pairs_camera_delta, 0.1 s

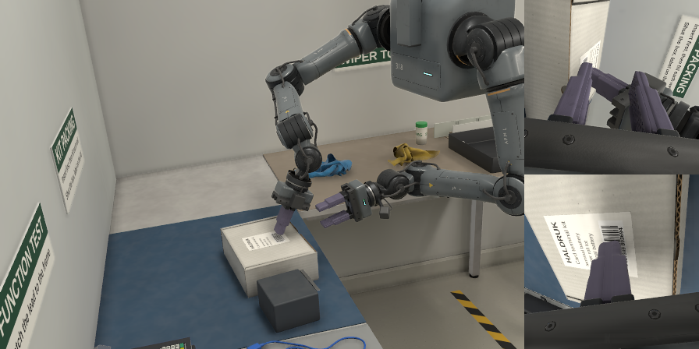R 47 146 1512, -35 91 21, 89 25 38, 0. L 161 106 1468, -91 39 -16, -29 -86 -41, 40. Base. Camera 797, -10 -93 -37

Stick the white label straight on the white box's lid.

R: position x=-10 y=-32 z=-8 rotation rx=+0.0 ry=-0.1 rz=+0.1 grip=+20 | L: position x=-1 y=+0 z=+0
